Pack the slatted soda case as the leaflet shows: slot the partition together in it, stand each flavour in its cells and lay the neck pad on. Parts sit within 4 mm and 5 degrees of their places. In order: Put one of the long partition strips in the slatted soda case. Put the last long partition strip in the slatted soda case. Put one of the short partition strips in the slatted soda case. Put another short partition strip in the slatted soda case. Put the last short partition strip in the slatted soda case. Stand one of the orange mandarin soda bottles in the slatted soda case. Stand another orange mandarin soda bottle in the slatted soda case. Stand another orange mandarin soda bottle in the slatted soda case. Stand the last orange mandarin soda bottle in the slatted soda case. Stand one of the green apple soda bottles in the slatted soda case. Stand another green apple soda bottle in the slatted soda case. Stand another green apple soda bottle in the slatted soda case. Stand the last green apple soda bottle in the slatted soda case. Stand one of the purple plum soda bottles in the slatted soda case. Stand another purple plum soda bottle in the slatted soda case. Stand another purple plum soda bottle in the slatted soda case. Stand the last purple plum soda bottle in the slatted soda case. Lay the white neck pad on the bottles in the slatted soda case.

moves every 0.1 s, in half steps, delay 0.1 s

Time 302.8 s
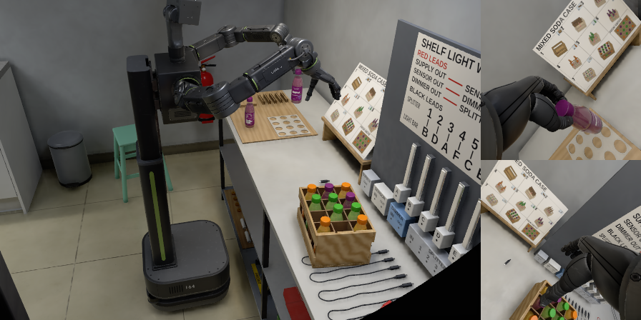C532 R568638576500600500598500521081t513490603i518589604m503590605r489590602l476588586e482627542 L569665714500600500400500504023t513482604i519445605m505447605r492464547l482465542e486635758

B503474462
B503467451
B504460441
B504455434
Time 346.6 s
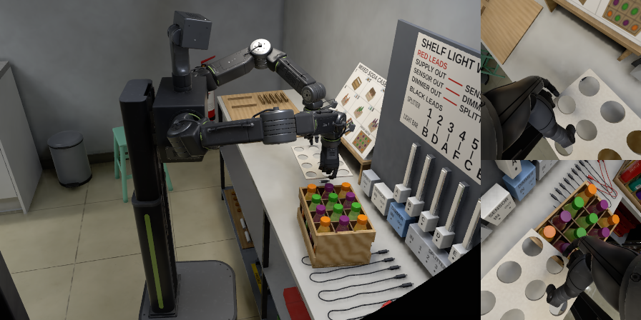C532 R577697549494580559509560420040t513503598i513576598m505536562r492533556l482533550e524627488 L572697593506580441509441420040t512497597i513425598m505463562r492466556l482467550e521626649

B502443491
B501448492
Ri501492500 B501453492
B501458493
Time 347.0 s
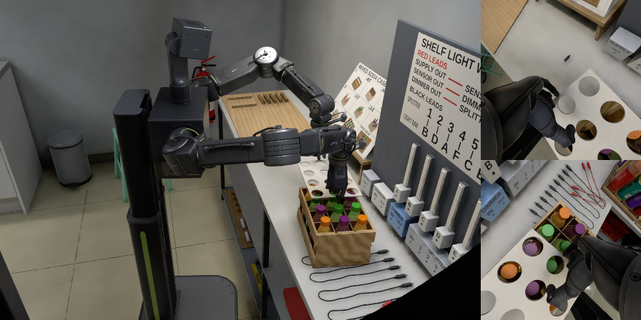C532 R578697522495580560507560420040t513503598i512576598m505536562r492533556l482533550e523627464 L574697566505581441507441420040t512497597i513425598m505463562r492466556l482467550e524626625

B502463494
B501468495
Ri501492500 B501474495
B501480496
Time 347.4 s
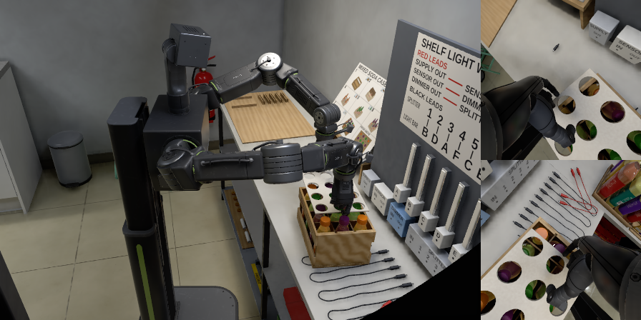C532 R578697505496580560506560420040t513503598i512576598m505536562r492533556l482533550e522627449 L575697549504580441506441420040t512497597i513425598m505463562r492466556l482467550e526626609

B501487498
Ri501492500 B500493499
hold
hold
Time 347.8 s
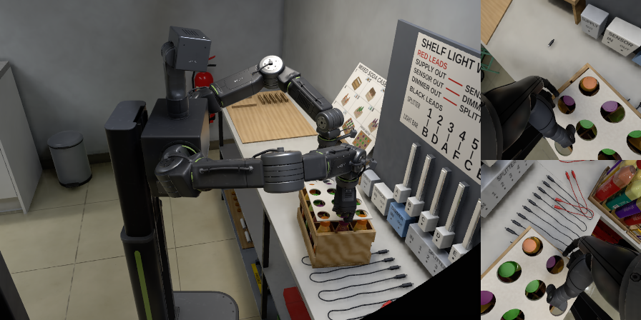C532 R578697499497580560505560420040t513503598i513576598m505536562r492533556l482533550e522627445 L575697543504580441505441420040t512497597i513425598m505463562r492466556l482467550e527626605

Li501506500
hold
hold
R504508508500498500500 L503508500
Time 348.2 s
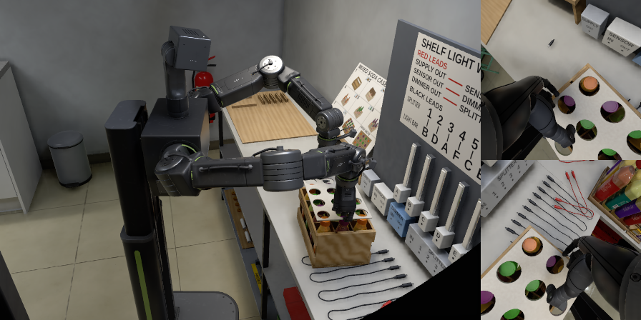C532 R578697499497580560505560420040t513503598i513576598m505536562r492533556l482533550e522627445 L575697544504580441505440420041t512497597i513424598m505463562r492466556l482467550e527626605

R510516513500496500500 L506518505498498499500
R509516515 L505518507
Li500507500
hold
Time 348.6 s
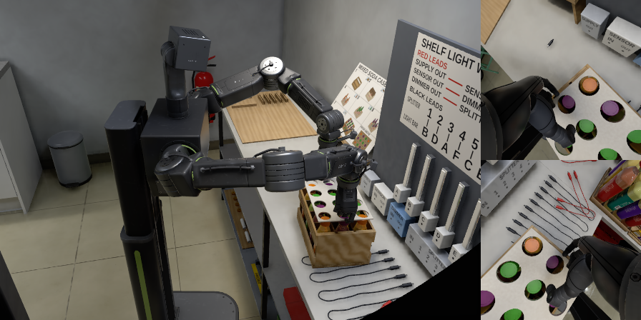C532 R580700501496581559506559420040t513503598i513576598m505536562r492533556l482533550e524629447 L576700545504580441506440420041t513497597i513424598m505463562r492466556l482467550e527628606

L497498497i500508500
hold
hold
hold
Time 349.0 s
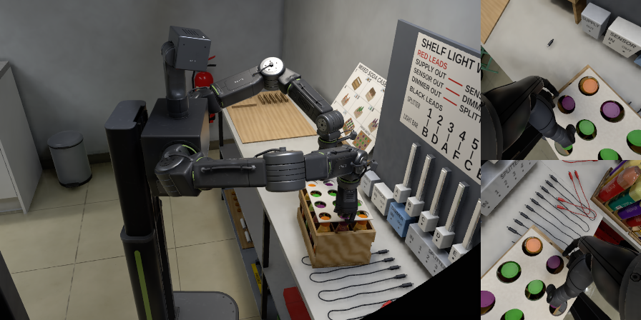C532 R580700501496581559506559420040t513503598i513576598m505536562r492533556l482533550e524629447 L576700545504580441506440420041t513497597i512424598m505463562r492466556l482467550e527628606

R499518502 L499516494i501508500
R499536502 L499534494
R499546502 L499544494
R497542503 L498542496
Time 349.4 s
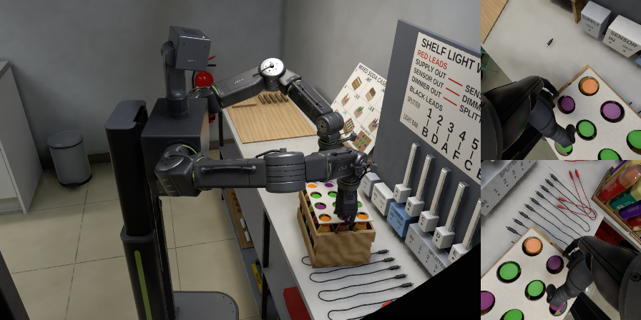C532 R580703500496581559506559420040t512503598i513576598m505536562r492533556l482533550e524631447 L576703545504580441506440420041t513497597i512424598m505463562r492466556l482467550e528630605

R497528503 L498528496
L495514496
hold
hold
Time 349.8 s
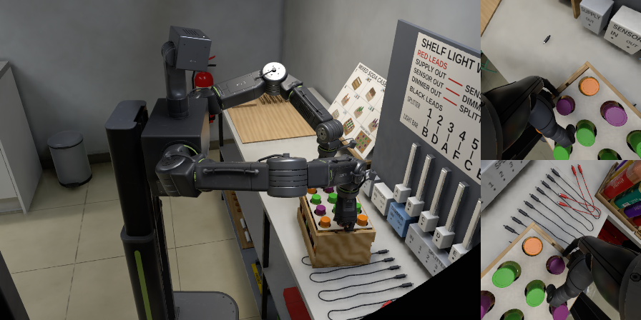C532 R580708500496581559506559420040t512503598i513576598m505536562r492533556l482533550e525633447 L576708545504580441506440420041t513497597i512424598m505463562r492466556l482467550e529632605

Li501508500
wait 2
R496500505 L497500497
R495502506 L497502497
R495506506 L497504497
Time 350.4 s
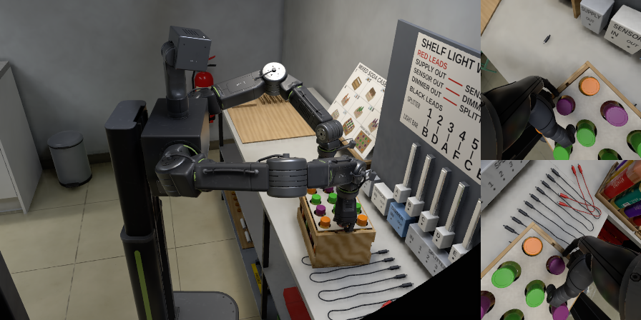C532 R580708500496581559506559420040t512503598i513576598m505536562r492533556l482533550e525633447 L576708545504580441506440420041t513497597i513424598m505463562r492466556l482467550e529633605

R496506505 L497504497
L498504496
hold
hold
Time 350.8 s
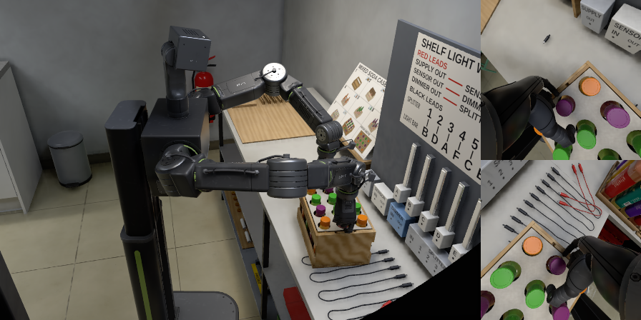C532 R580709500496581559506559420040t512503598i513576598m505536562r492533556l482533550e525634447 L576709545504580441506440420041t513497597i513424598m505463562r492466556l482467550e529633605

Li501509500
hold
R497500503 L497498497
R498500499 L497498503
R499498492 L497496510
R498494486 L496494515
R498490483 L493490518i501505500
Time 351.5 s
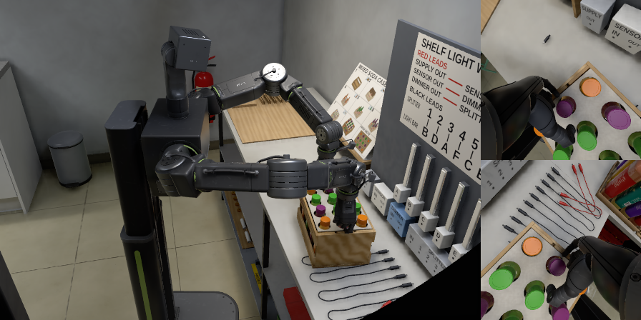C532 R580709500496580559506559420038t512503598i513572598m505536562r492533556l482533550e525634446 L576709546504580440506440420038t513497597i513429598m505463562r492466556l482467550e529633606

R498474483i500498500 L495474516
R500454484i499505500e491478492 L496454515i499495500e488476511
R499426489i499507500e487464494 L497426513i499493500e485464509
R498408490e485458496 L497408510i499493500e482448503
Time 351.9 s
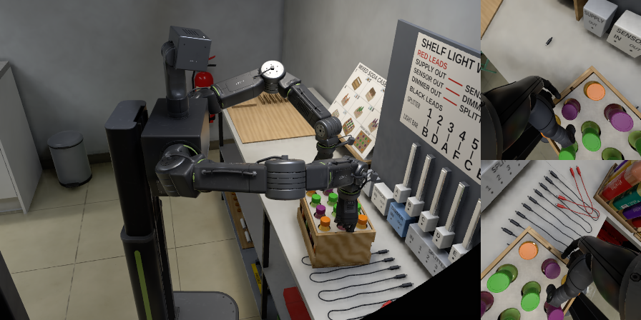C532 R580704497496580560506560420038t512503598i513571598m505536562r492533556l482533550e523630444 L576704549505580440506440420038t512497597i513430598m505463562r492466556l482467550e526629609

R497408495e486462499 L498408506e480444497
R497422497e488464506 L497422503e483452492
R497450500e494476508 L497450500
Re498486509
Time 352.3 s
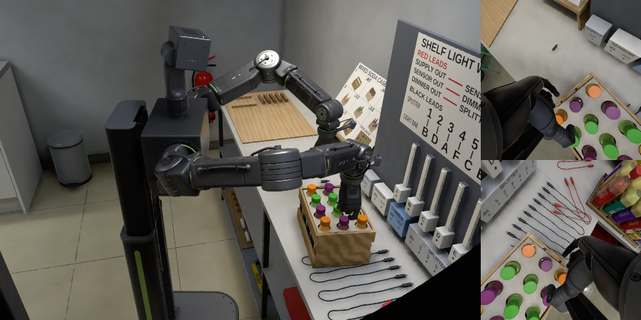C532 R580690496496580560507560420040t512503598i512575598m505536562r492533556l482533550e520624444 L576690550505580440506440420040t512497597i513425598m505463562r492466556l482467550e523621609

hold
hold
hold
hold
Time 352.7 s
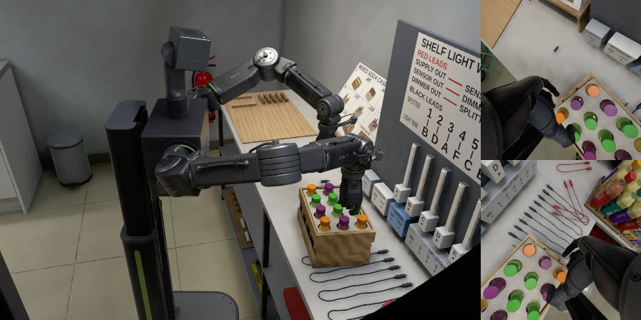C532 R580688496496580560506560420040t512503598i512575598m505536562r492533556l482533550e520623444 L576688550504580440506440420040t512497597i513425598m505463562r492466556l482467550e523620609

hold
hold
hold
hold
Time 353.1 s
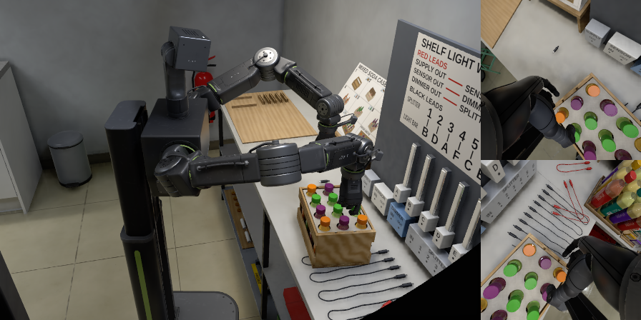C532 R580688496496580560506560420040t512503598i512575598m505536562r492533556l482533550e520623444 L576688550504580440506440420040t512497597i513425598m505463562r492466556l482467550e523620609

hold
hold
hold
hold
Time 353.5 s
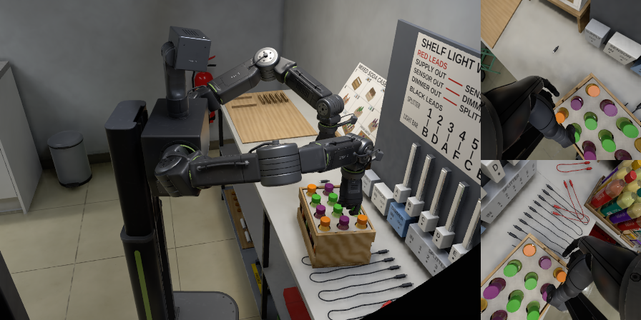C532 R580688496496580560506560420040t512503598i512575598m505536562r492533556l482533550e520623444 L576688550504580440506440420040t512497597i513425598m505463562r492466556l482467550e523620609

done
